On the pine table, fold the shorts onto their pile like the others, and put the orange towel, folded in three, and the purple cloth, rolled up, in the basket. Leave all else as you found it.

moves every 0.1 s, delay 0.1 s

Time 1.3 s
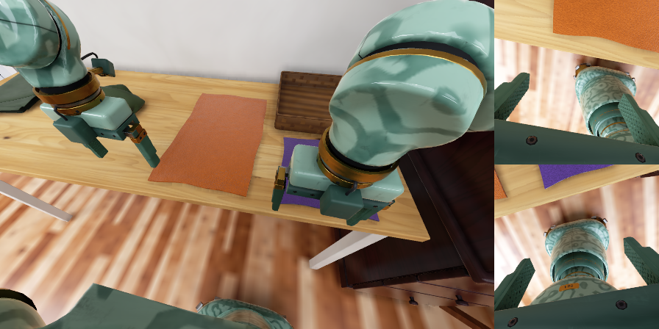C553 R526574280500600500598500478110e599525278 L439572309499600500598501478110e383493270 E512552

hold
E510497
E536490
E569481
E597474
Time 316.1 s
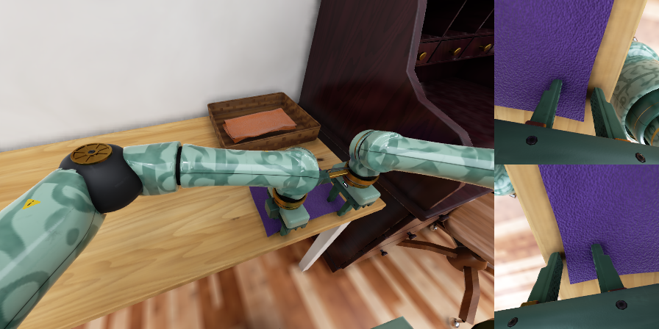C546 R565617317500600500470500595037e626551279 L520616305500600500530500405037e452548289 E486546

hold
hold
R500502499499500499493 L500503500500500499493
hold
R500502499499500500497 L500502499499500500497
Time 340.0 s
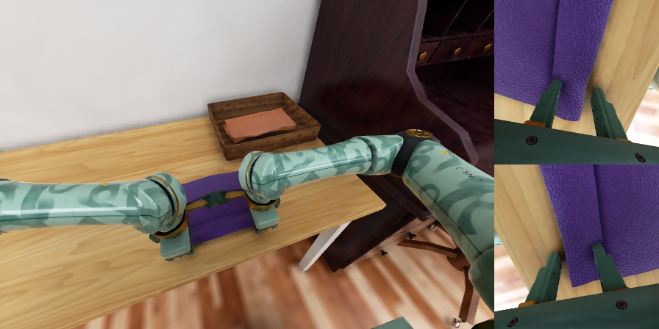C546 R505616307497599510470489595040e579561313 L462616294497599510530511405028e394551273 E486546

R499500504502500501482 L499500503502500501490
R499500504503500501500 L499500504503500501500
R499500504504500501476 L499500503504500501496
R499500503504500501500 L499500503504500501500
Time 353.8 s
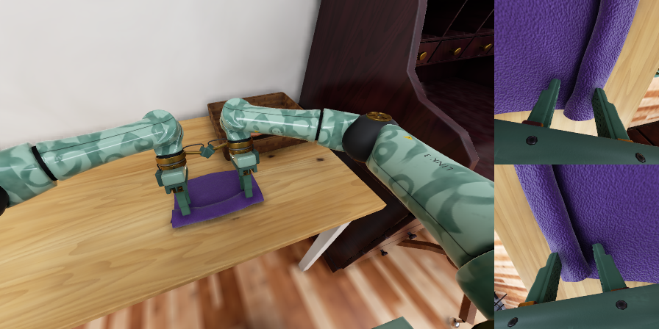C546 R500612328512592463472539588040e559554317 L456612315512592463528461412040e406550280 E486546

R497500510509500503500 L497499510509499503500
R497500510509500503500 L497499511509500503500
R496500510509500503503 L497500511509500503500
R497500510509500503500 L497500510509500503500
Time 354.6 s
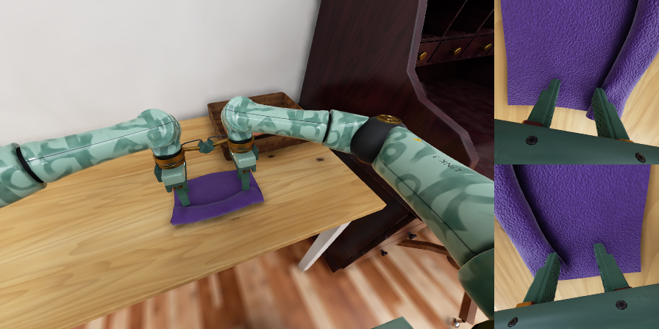C546 R498612337504599486470514594043e563555317 L454612324504599486530486406040e403549279 E486546

hold
R500497495502500501500 L503497496502500501500
R500495491504500501500 L505495492504500501500
R500493489505500501500 L507493491504500501500
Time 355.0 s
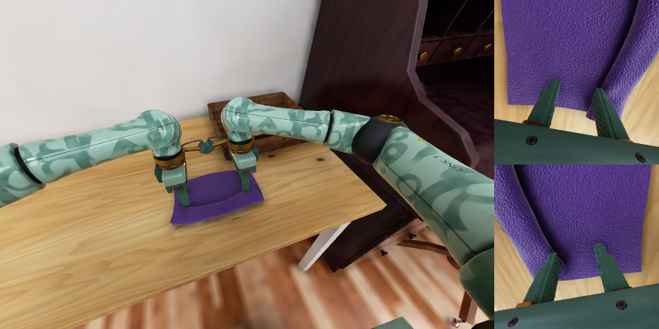C546 R497612335504599488470512594043e563555317 L455612323504599488530488405040e403549279 E486546

R500493489504500501500 L507494491504500501500
R500494489504500502500 L506494491504500502500
R500495489504500502500 L506494491504500502500
R501496486505500502500 L507496489505500501500
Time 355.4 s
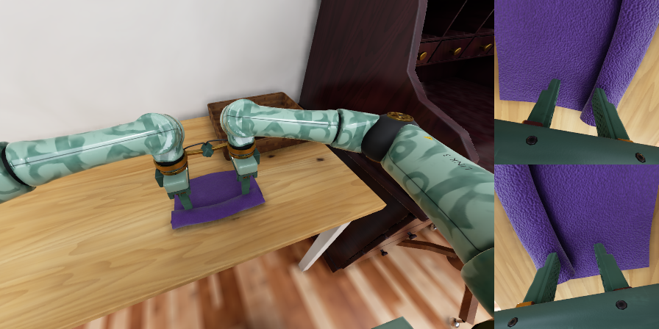C546 R497610331501600495470505595043e567554317 L457609319501600494530494405040e401547278 E486546

R502499483506500501500e509503499 L508499485506500501500
R502500482506500502500 L509500484506500502500
R502500482505500502500 L509500484506500502500
R502500482505500502500 L509500484506500502500
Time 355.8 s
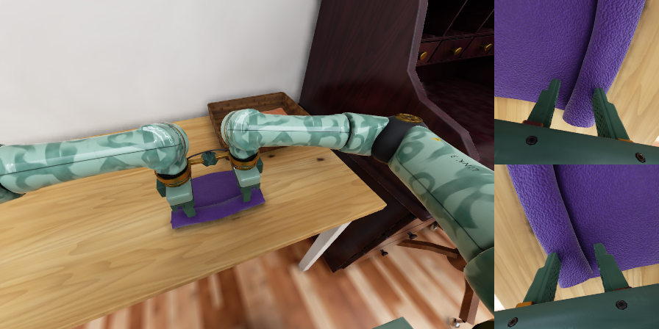C546 R498609324499600503469496595043e571554316 L461609314499600503530503405040e399545277 E486546

R502501483505501502500 L507501485505500502500
R502504489504500501500 L505504490504500501500
R501508495503500500500 L502507496
R500510499 L501509499501500500500
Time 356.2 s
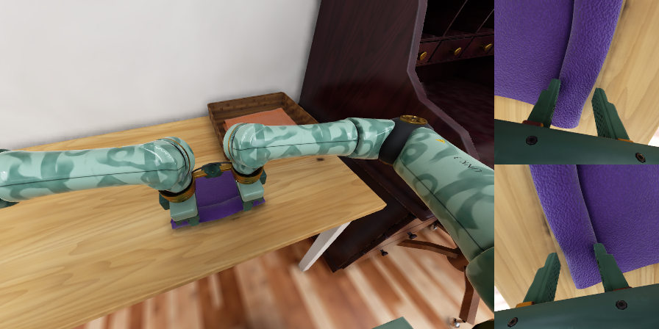C546 R498610319497599510470489595043e573555316 L463610309497599510530511405040e399545277 E486546

R500509499501500501500 L500509499502500500500
R500509499501500501500 L501509499502500501500
R500508499502500500500 L500509499
R500505500501500500500
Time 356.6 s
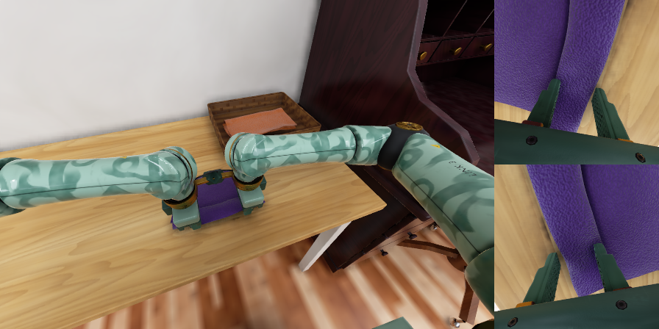C546 R498614319496599512470487595043e573558315 L463614309496599512530513405040e399547277 E486546

L500502499
hold
hold
R500500501501500500492 L499500501502500500492
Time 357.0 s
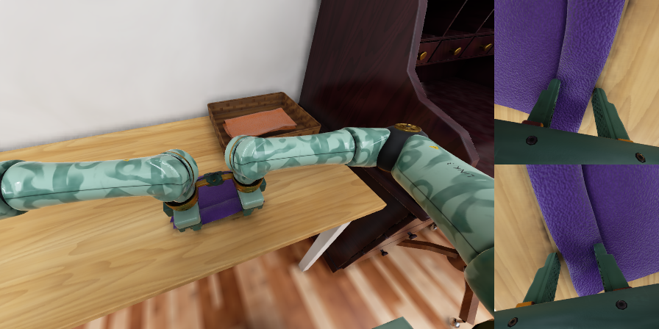C546 R498615319496599513470487595043e573558315 L463615308496599512530513405040e399548277 E486546

R500500502502500501486 L499500502503500500490
R499500503503500501500 L499500503503500501500
R499501503503500501490 L499500503503500501490
R499500504504500501490 L499500504503500501490
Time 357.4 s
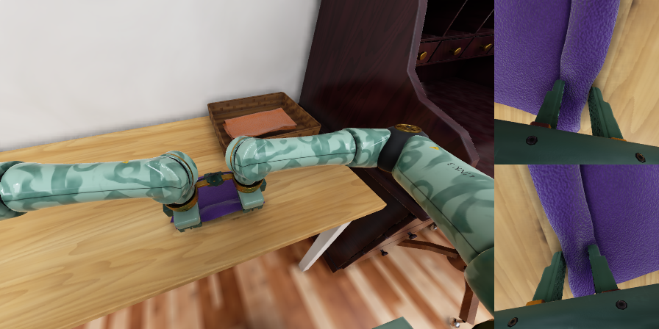C546 R498615320495599516470483594020e574559315 L463615310495599516530517406022e399548277 E486546

R499500503504500501496 L499501504504500501492
R499500504505500502500 L499501504505500502500
R499501503506500502492 L498501503506500502493
R499501504507500502492 L498501504507500503500
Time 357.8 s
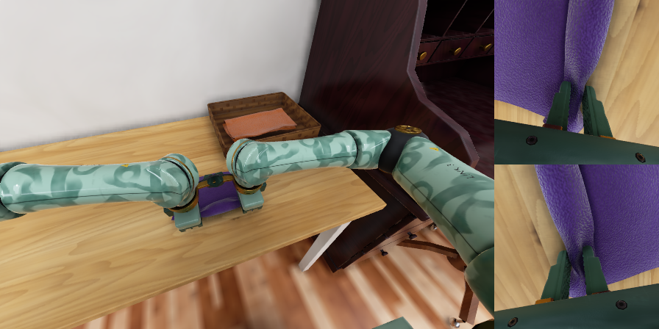C546 R498615321493597522471476593012e574559315 L463614311493597522529523407013e399548277 E486546

R499501504507500502494 L498501504507499503494
R500501503505500502494 L498501503505499502494
R500501501502500501495 L499501501503500501495
R500502500501500500500 L499501500501500500495
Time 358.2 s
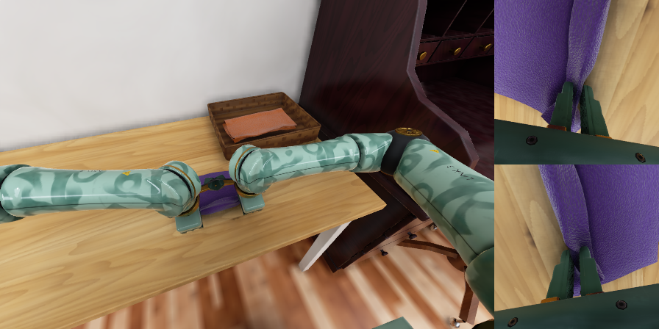C546 R497615323490595531471468590008e575560314 L462614312491595530529532410010e400548277 E486546

L499501500500500500495
hold
hold
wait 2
R501498498496501499500 L499498499497499500500
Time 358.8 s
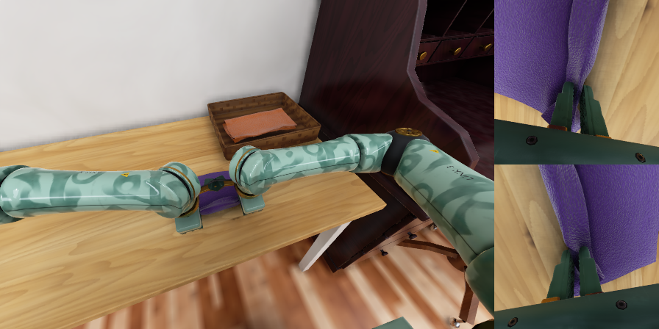C546 R497615322490594531471467590008e575560314 L462614312491595531528532410010e399548277 E486546

R501494497493500498500 L500494498494499499500
R501491496492500497500 L500491497492500498500
R501490496492500497500 L501490496492500497500
R502490496492500497500 L501490496492500497500
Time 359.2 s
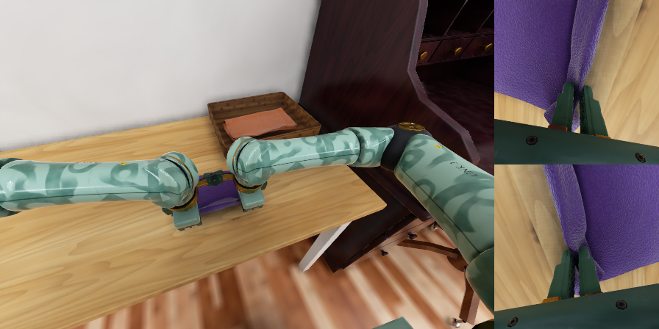C546 R498612321493597523471476593007e574558315 L463612311493597523529524407010e399546277 E486546

R502490496492500497500 L501490496492500498500
R501492498490500496500 L500492497490500497500
R500493500488500496500 L500494499488500497500
R499494500487500496500 L499495500486500496500
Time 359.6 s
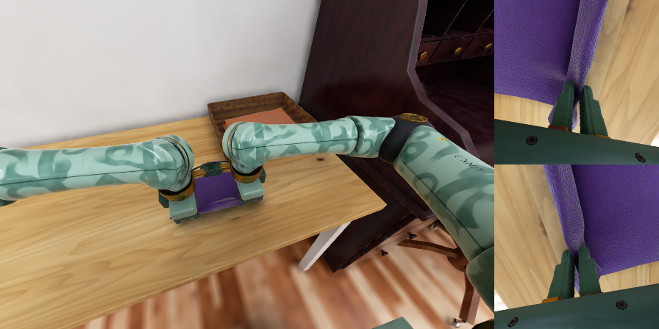C546 R498609320497600509470490595007e573554316 L463608310498600510530510405009e399544277 E486546

R500494500487500496500 L499495501486500496500
R500495500487500496500 L499495500487500496500
R500495501487500496500 L500495501487500496500
R500498503487500495500 L499498503487500497500
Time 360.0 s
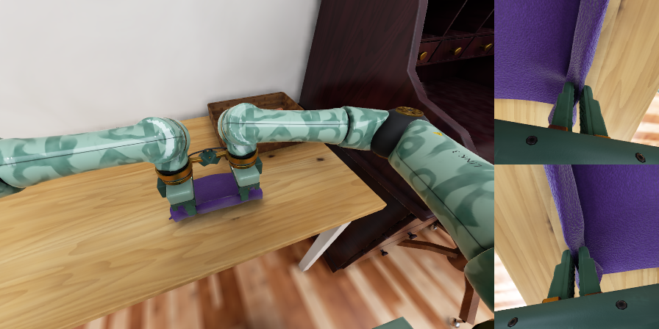C546 R498606320502599490470510595007e569551317 L463606310504599490530490405009e400543278 E486546

R499501505487500495500 L498501504487500497500
R498502506487500496500 L498503505487500496500
R498502506487500496500 L498503506487500496500
R498502506487499496500 L498502506487500496500
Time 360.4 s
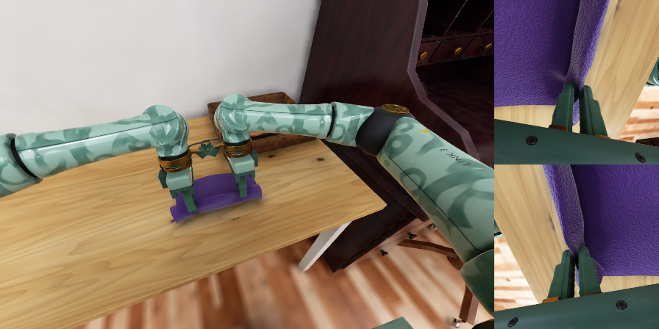C546 R497607323508595471471530591007e563550318 L462606312510595471529470409009e404544280 E486546

R498502506488499496500 L498501505488500497500
R499501503493500497500 L499501503492500498500
hold
L500499499
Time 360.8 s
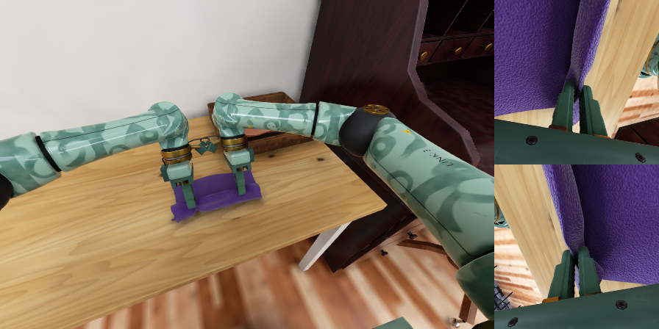C546 R497608324513590458473544586007e556550317 L462607314514590458527456414009e409546282 E486546

hold
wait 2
L500500499
L499500499
hold
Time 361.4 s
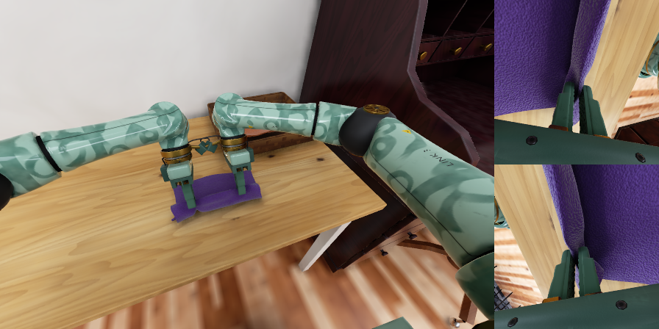C546 R496607324513590459473543586007e556550318 L462607314513590459527456414009e409546282 E486546

hold
hold
R499500504498500499500 L499501503499501500500
R498501507497500499500 L497501507497501499500
R497501508496500499500 L496502510496500499500
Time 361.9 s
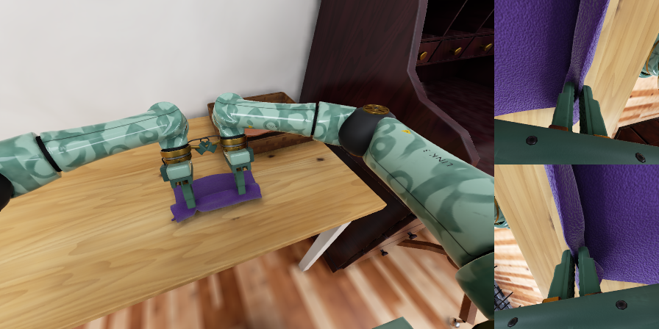C546 R496608325513590458473544586007e555550318 L461607315513590458527456414009e410547283 E486546

R498501508497500499500 L497501510496500499500
R498501509497500498500 L497501509497500499500
R498502509497499498500 L497501509497500499500
R497503508498499499500 L497502509
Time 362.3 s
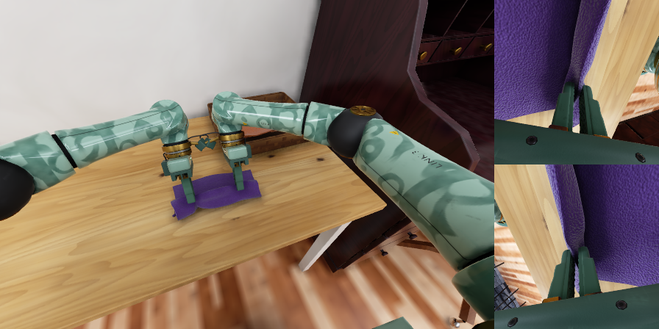C546 R495608329514587453474549583007e549551317 L460608319515587453526451417009e415548284 E486546

R498503507499500500500 L497503508499500500500
R498503507499500500500 L498504507499500500500
R497504507 L498504508
R498504507499500499500 L497504508499500500500
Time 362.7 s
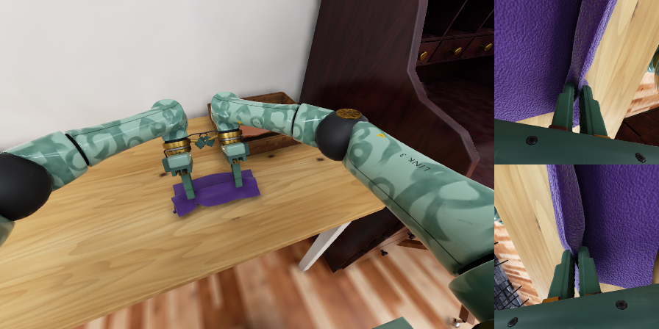C546 R494609332515586451474551582007e543552316 L459609323516586451526449418009e419549286 E486546

R498503506 L497503507
R499502504 L498502504
hold
L500500500
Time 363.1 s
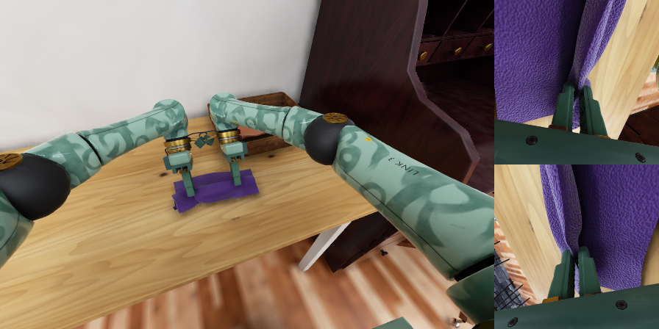C546 R493611335516585450474553581007e538553315 L458611326516585450525448419009e424551287 E486546

hold
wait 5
R501500497 L501500497
R502500494 L501500494
R502500493 L502500493
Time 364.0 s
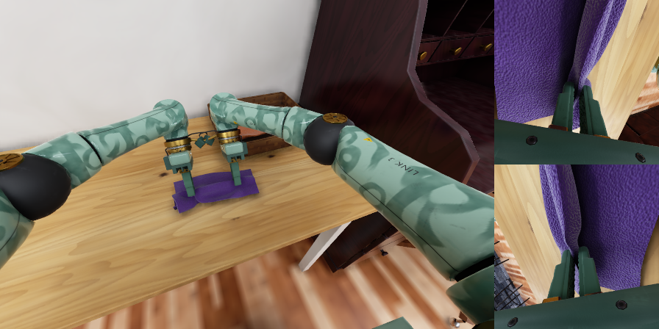C546 R493611335516585450474552581007e539553315 L458611326516585450526448419009e423551287 E486546

R502500494 L502501494
R502500496 L501501496
hold
hold
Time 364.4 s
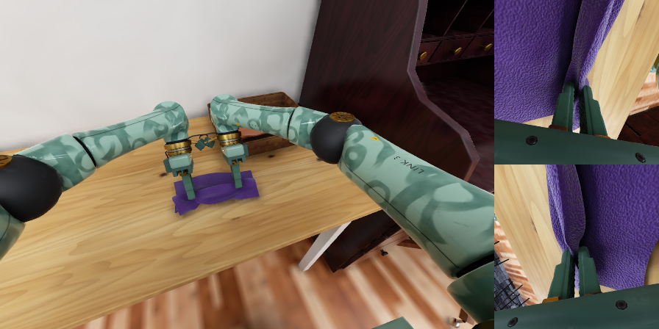C546 R494611333516585450474552581007e542553315 L458611323516585450526448419009e421551286 E486546

R500500499
R500499499 L500499499
R501497497504500501500 L501497496504500502500
R502493495509500503500 L502494494509500503500e479496493
R502491494511500504500 L502492492511500503500
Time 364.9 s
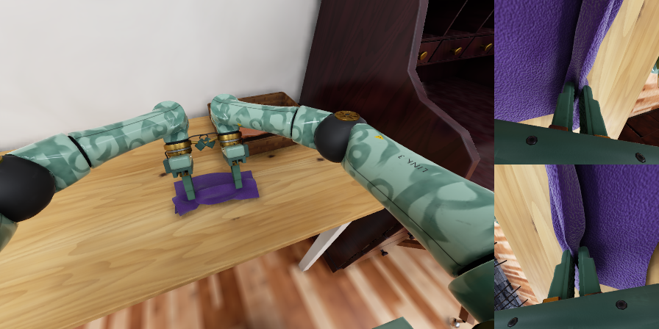C546 R494611332515587453474549583007e544552316 L459610322514588454527452417009e419550285 E486546

R502491494511500504500 L502491492511500503500
R502492495511500503500 L502492494510500503500
R503492496510500503500 L502492494510500503500
R502495497506500502500 L501494495
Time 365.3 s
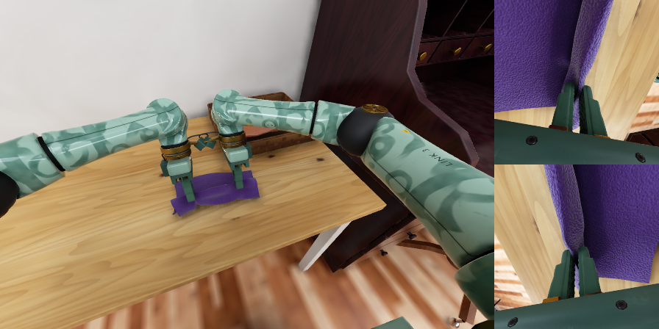C546 R495608330510594469472533590007e555550318 L460608320510594468528466410009e410548282 E486546

L500497498
L499500500500500500500
hold
hold
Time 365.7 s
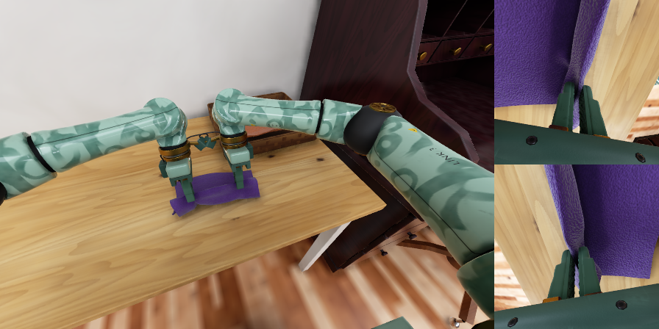C546 R495607329509595471471530591007e558550318 L460607319510595471529470409009e408547281 E486546

hold
B496500500
B485499500
B471498500
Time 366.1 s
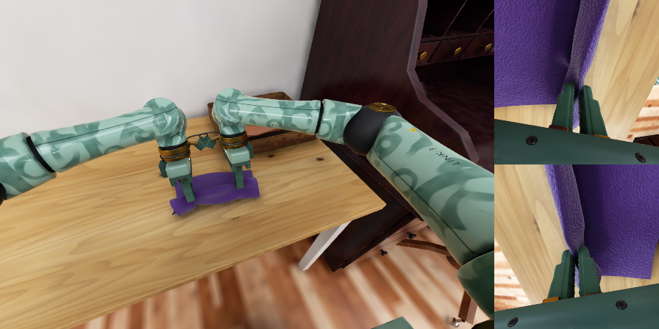C547 R495607329509595471471530591007e558549318 L460607319510595471529469409009e407546281 E486546

B464497500
B467497501
B481498500
hold
